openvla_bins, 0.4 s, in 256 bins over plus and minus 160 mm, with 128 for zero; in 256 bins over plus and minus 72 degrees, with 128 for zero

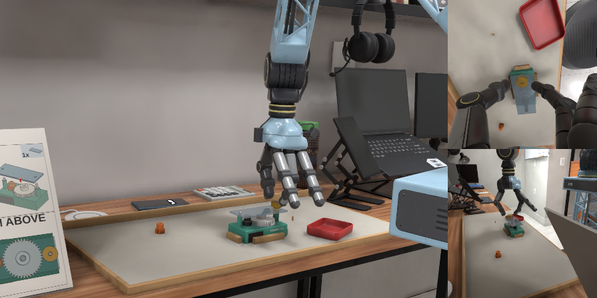R 121 101 1334, -5 99 16, 42 16 -89, 40, tips 0 -35 175, 30 123 158, 0 28 177, -30 123 158. Base. Camera 422, 5 -99 -16

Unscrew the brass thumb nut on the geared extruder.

128 132 129 128 128 128 74 128 128 128 128 128 128 128 128 128 128 128 128 128 128 128
